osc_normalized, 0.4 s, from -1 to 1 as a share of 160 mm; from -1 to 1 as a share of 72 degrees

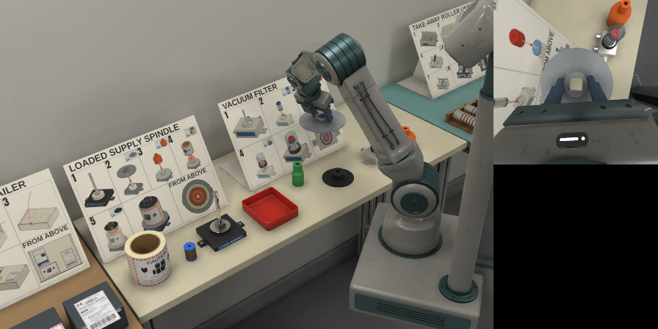R 403 -362 194, -15 -47 -87, -95 31 0, 47. Base. Camera -48 1205 1133, 35 -75 -56, -92 -37 -8

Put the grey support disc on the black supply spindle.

[0.236, 0.537, 0.000, 0.002, -0.001, -0.024, 0.42, 0.000, 0.000, 0.000]
